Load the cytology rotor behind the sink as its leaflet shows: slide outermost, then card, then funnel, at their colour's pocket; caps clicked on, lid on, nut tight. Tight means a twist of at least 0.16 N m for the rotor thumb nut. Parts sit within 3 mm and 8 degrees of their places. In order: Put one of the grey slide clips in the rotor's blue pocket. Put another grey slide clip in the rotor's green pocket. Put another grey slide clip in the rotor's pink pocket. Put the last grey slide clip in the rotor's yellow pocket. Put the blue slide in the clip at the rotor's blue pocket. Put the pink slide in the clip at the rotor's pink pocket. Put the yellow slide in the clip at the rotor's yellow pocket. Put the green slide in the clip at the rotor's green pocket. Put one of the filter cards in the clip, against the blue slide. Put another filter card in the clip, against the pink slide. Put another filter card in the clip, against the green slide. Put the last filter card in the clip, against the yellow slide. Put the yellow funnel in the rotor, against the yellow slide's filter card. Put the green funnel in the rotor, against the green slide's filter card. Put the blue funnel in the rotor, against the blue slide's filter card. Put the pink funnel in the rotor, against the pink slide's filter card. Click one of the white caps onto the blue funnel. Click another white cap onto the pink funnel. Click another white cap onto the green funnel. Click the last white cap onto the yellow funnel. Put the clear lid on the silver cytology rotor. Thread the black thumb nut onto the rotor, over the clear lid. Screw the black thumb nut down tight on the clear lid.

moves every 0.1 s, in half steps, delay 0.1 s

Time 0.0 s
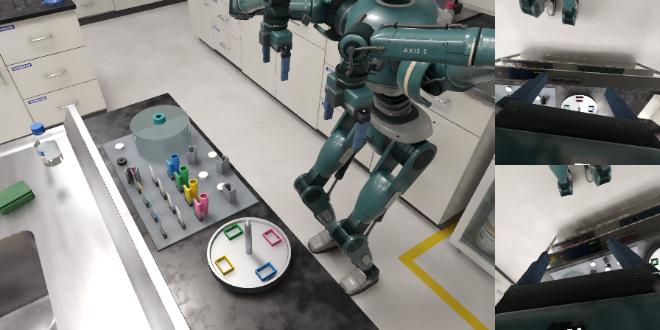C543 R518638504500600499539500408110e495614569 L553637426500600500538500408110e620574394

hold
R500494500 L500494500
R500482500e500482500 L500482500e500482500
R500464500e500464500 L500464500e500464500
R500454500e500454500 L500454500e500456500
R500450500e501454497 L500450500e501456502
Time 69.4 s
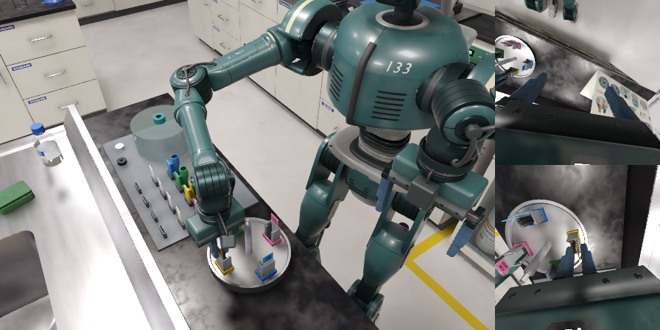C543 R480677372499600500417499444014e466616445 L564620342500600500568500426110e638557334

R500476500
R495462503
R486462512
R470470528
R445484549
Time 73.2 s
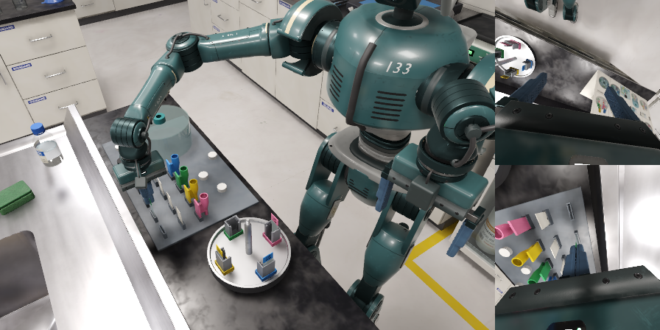C543 R433675414499600500415499448000e458611484 L564620342500600500568500426110e638558334

R511438496503510501500
R534438490503528501500
R555440483500546500500
R575462479498564501500
R591488475500578500500
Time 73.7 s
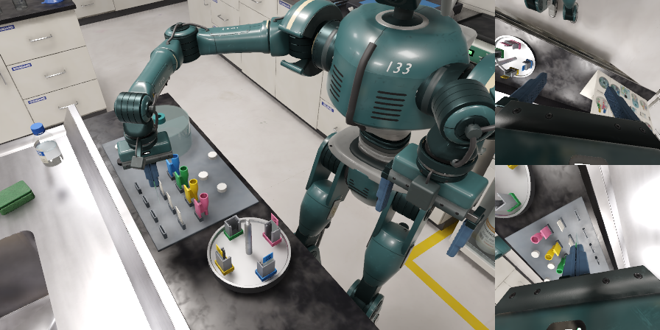C543 R444660410498600500402498480000e457606484 L564620342500600500568500426110e638558334

R598498471500584500500
R600500470500584500500
R601500471500584500500e499500462
R599502472500584500500
R590502473499578498500
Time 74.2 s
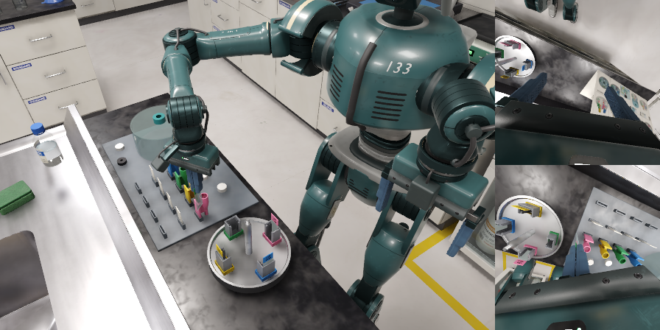C543 R472659402498600500417498556000e457607475 L564620342500600500568500426110e638557334

R577502478499568498500
R553510484500548500500
R529518491500526500500
R512518498499512498500
R503514501
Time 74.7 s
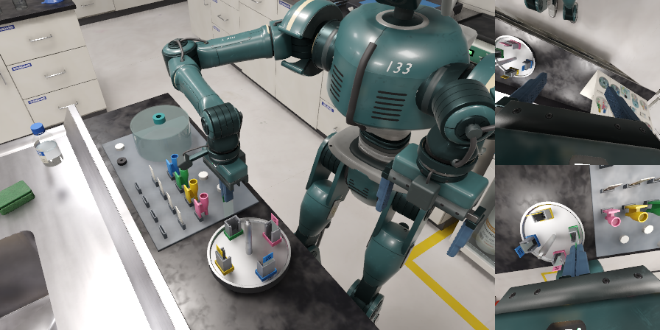C543 R485663398499600500444499583000e458610468 L564620342500600500568500426110e638558334

hold
hold
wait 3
R502500499
R503502496499500503500
R503504496
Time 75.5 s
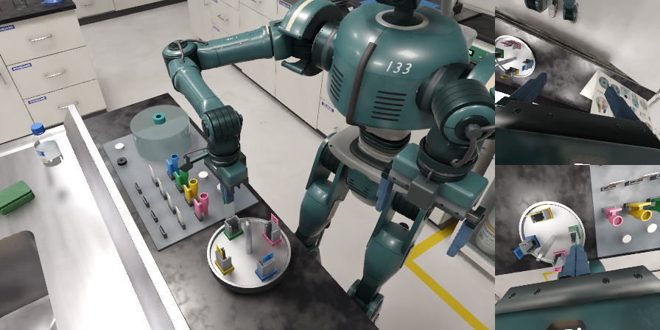C543 R485664398499600500444500583000e458611468 L564620342500600500568500426110e638558334

R502506499
R502508499
R500508500
R500508500
R500508500
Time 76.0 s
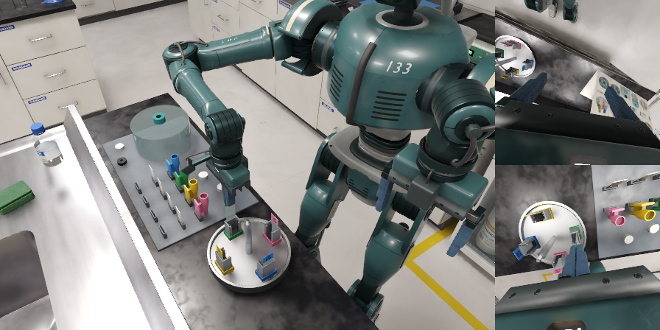C543 R485665398498600500444499583000e458612468 L564620342500600500568500426110e638558334

R500508500
R500510500
R500510500
R500510500
R500512500
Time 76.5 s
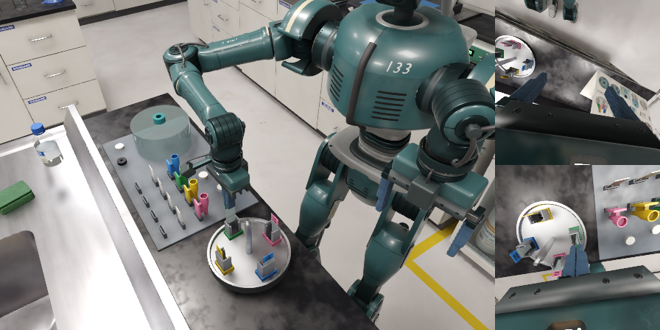C543 R485668398498600500444499583000e459613468 L564620342500600500568500426110e638558334

R500512500
R500510500
R500510500
R500512500
R500512500
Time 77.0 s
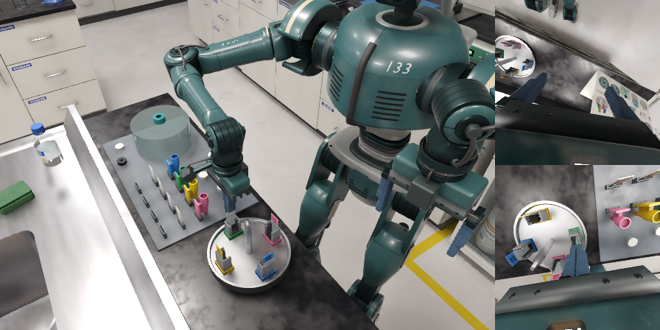C543 R485671398498600500444499583000e459614468 L564620342500600500568500426110e638558334

R500512500
R500510500
R500510500
R500512500
R500512500
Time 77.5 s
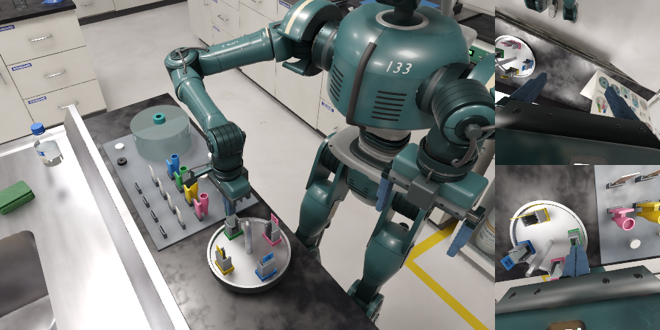C543 R485674398498600500444499583000e459616468 L564620342500600500568500426110e638558334

R500510500
R500508500
R500506500
hold
hold
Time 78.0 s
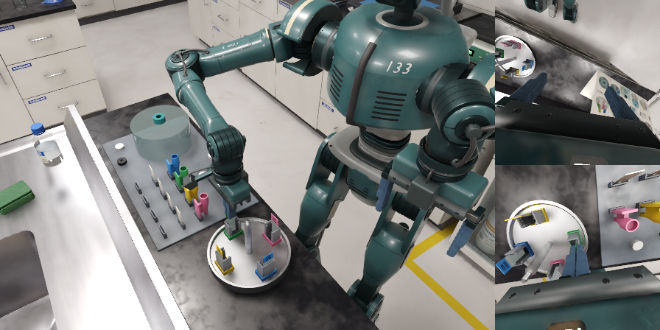C543 R485677398498600500444499583000e459617468 L564620342500600500568500426110e638558334

R500500500500500500514
hold
hold
hold
R500498500
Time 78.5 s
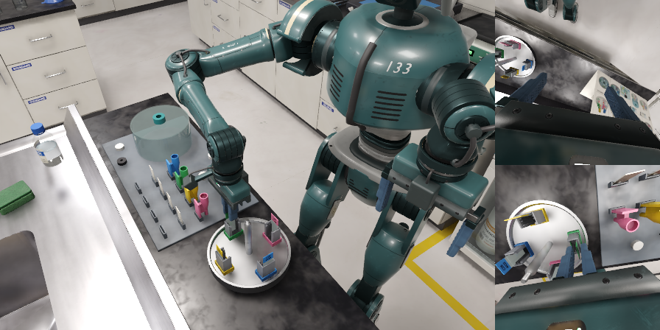C543 R485677398498600500444499583014e459617468 L564620342500600500568500426110e638558334

R500484500
R498468501500500500523
R490462508
R480464518
R457478538
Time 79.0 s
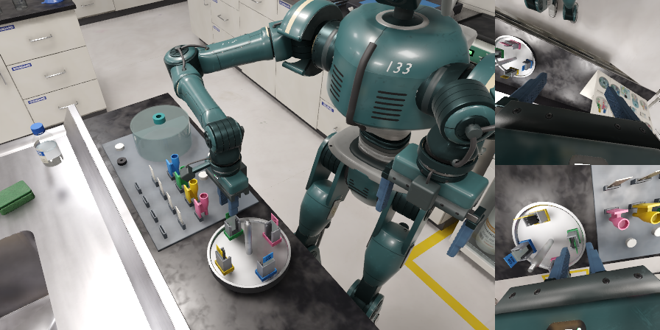C543 R483669400498600500444499583037e458613470 L564620342500600500568500426110e638558334

R435492559499502498500
R417498573e501480596
R408500581502502499500
R404500583502502499500
R405502585
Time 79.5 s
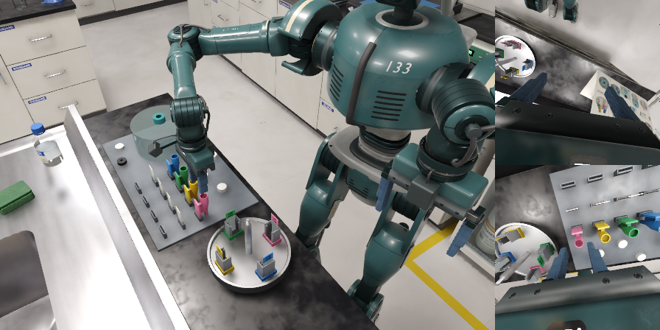C543 R460668420499600500446500584037e459609495 L564620342500600500568500426110e638558334

R405502585500502500500
R404502583
R408506581500502500500
R414514575
R434530558502502499500
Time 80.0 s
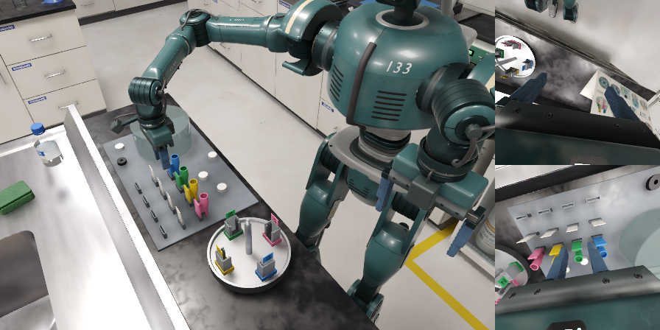C543 R435669443500600499447500585037e465607511 L564620342500600500568500426110e638558334

R455542539
R477536520500500500500
R492522507
R500510500
hold
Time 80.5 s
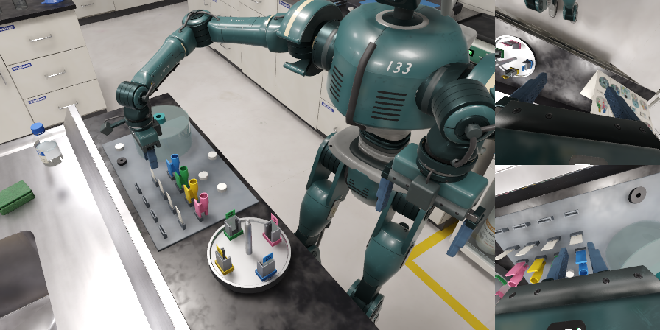C543 R428677448500600500447500585037e465609512 L564620342500600500568500426110e638558334

R500500500
R500500500
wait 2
R502506499502500499500
R502512499503500496500
R500520500503500496500
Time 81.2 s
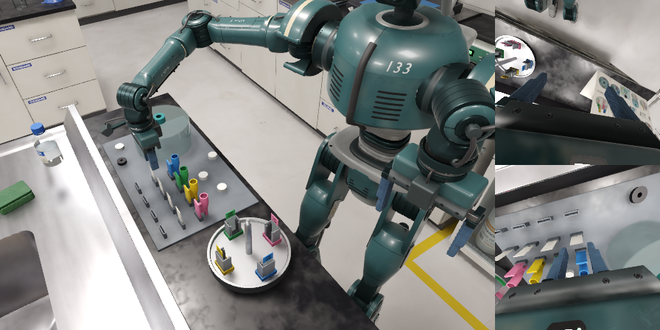C543 R429678448501600501447500585037e465609511 L564620342500600500568500426110e638558334

R501524502
R501520502
R500514500
hold
hold
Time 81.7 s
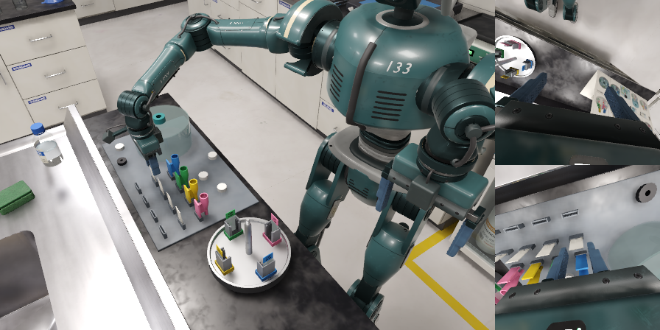C543 R429683448502600502447500585037e465611510 L564620342500600500568500426110e638558334

R500500500500500500463
hold
hold
hold
hold
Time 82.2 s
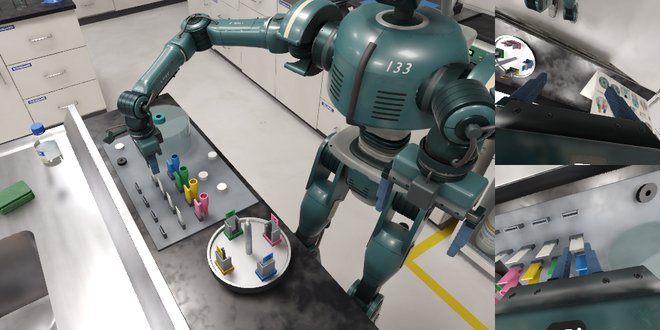C543 R429683448502600502447500585025e465611510 L564620342500600500568500426110e638558334

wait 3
R500474500
R500448500
R502434499e501478506
R508430493500496500500e500478504
R523422476500484500500e495478496
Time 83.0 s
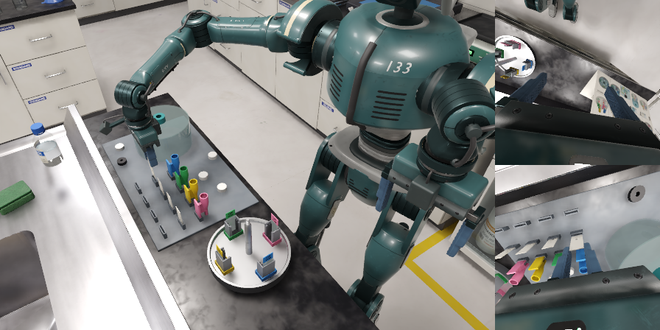C543 R429671448502600501447500585025e465606512 L564620342500600500567500426110e638557334

R544416455502472499500
R565412432500460500500
R580418417500450500500
R587434410500446500500
R591454408499444498500
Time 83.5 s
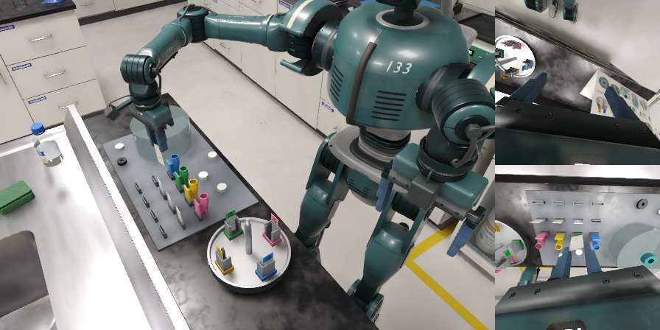C543 R445649431501600502421499561025e460602500 L564620342500600500568500426110e638557334

R591476408499444498500
R592492406499442498500e482492405
R590500407499444498500
R590502407497444499500
R592502406497444499500
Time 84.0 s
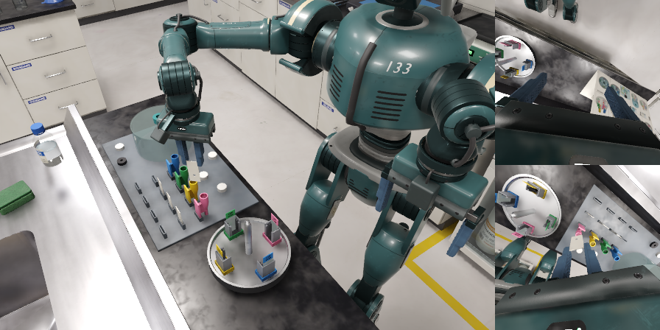C543 R471644405500600502401500511025e457601474 L564620342500600500568500426110e638558334

R592500406497444499500
R590502407497444499500
R586506408497446499500
R577520421497452499500
R564538435498460501500
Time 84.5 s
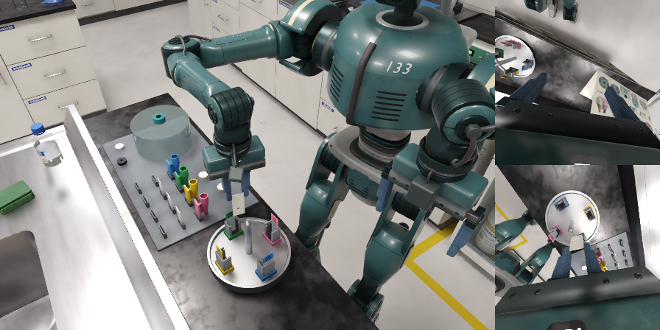C543 R496645379500600501409500459025e465602444 L564620342500600500568500426110e638557334

R539554460498476501500
R519566480497488499500
R504566495
R500560500
R500542500
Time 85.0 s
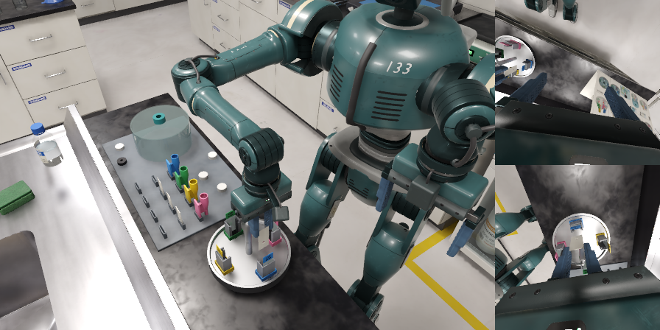C543 R503661372499600500417499444025e469610438 L564620342500600500567500426110e638558334

R500524500
hold
R498502501
hold
hold
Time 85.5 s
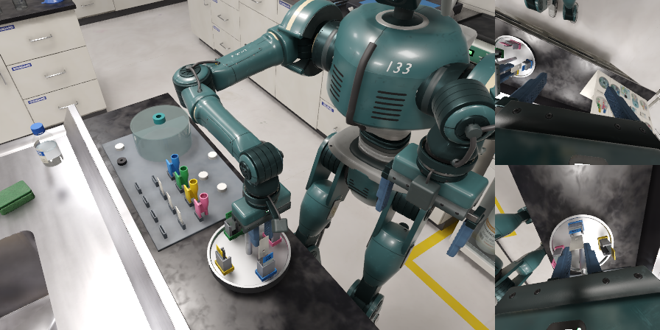C543 R503666372499600500417499444025e469611438 L564620342500600500568500426110e638558334

hold
R501500497
R503500494
R506500490
R506500490
R506500490
R505502493501502502500
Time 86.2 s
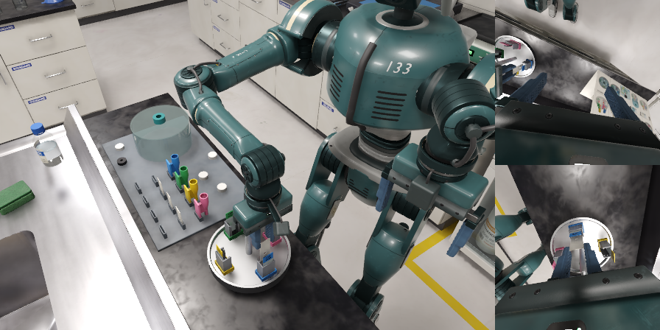C543 R504666370499600500417499444025e470611436 L564620342500600500568500426110e638558334

R503504496
R502506499500500500500
R500506500
R498506501
R500508500
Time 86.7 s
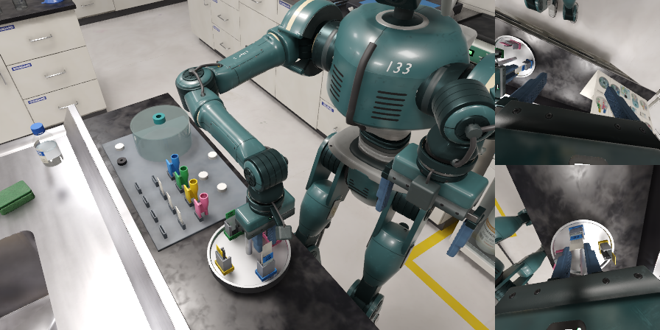C543 R505667369499600500417499445025e471612435 L564620342500600500568500426110e638558334

R500510500
R500510500
R500510500
R500512500
R500512500
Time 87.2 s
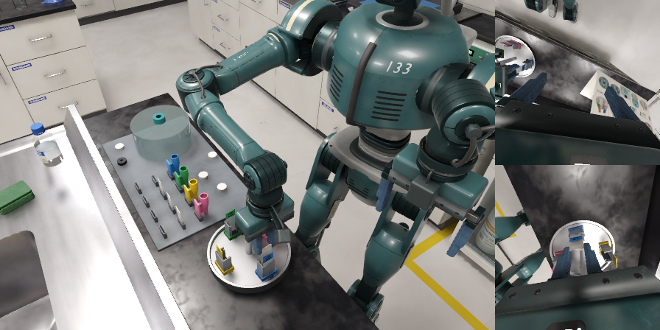C543 R504670369499600500417499445025e471613435 L564620342500600500568500426110e638558334

R500510500
R500510500
R500512500
R500512500
R500510500
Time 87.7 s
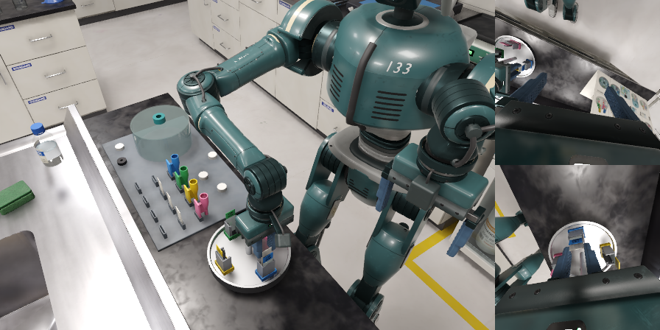C543 R504673369499600500417499445025e471615435 L564620342500600500568500426110e638558334

R500510500
R500512500
R500512500
R500512500
R500510500
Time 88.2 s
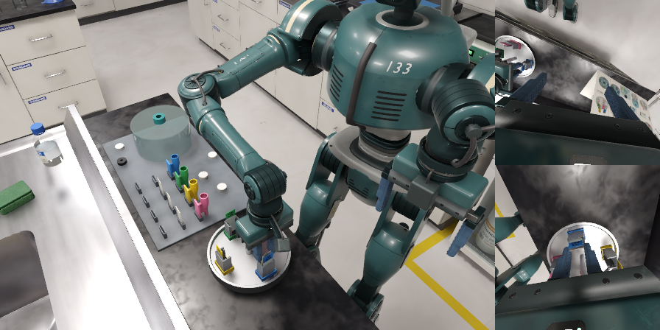C543 R504676369499600500417499445025e471616435 L564620342500600500568500426110e638558334

R500510500
R500510500
R500506500
R500502500
hold
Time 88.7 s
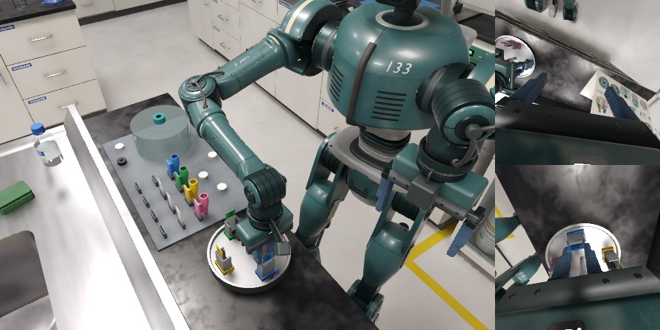C543 R504679369499600500417499445025e472617435 L564620342500600500568500426110e638558334

hold
R500500500500500500515
R500500500500500500508
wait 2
R500494500
R500470500
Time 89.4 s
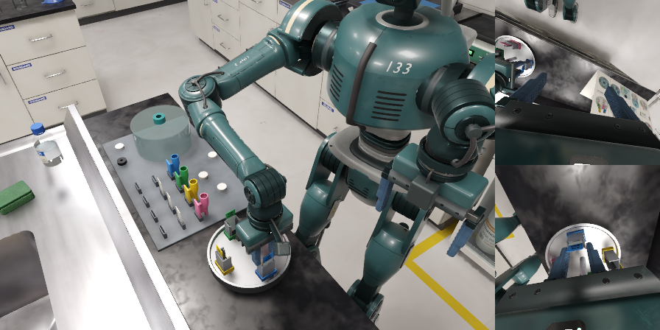C543 R504679369499600500417499445033e472617435 L564620342500600500568500426110e638558334

R498448501
R494438506500504500500
R485436515500510500504
R464434534500522500500
R443442554500538500500
